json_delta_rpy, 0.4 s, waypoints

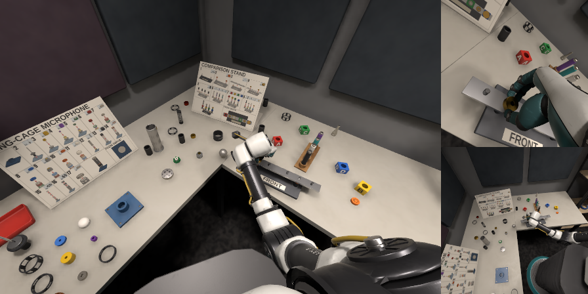R 502 -351 84, 1 2 -100, 61 -79 -1, 20, tips 15 29 124, 24 64 125, 6 64 125, -10 43 56, -22 41 51. Base. Head -18 48. Camera 68 -28 736, 63 -21 -75, -31 -95 0

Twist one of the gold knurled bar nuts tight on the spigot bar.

{"arm": {"position": {"x": 0.3, "y": -0.7, "z": -0.2}, "rotation": {"roll": -0.9, "pitch": 0.8, "yaw": -53.9}, "grip": 0.05, "thumb": {"thumb_x": 1.5, "thumb_y": 14.2, "thumb_z": -4.1}, "index": {"index_x": -1.5, "index_y": -7.5, "index_z": -2.1}, "middle": {"middle_x": -0.4, "middle_y": -8.3, "middle_z": -3.2}, "ring": {"ring_x": -0.3, "ring_y": -0.5, "ring_z": 0.1}, "little": {"little_x": 0.6, "little_y": -0.8, "little_z": 0.3}}, "base": {"forward": 0.0, "left": 0.1, "turn_left": 0.0}}
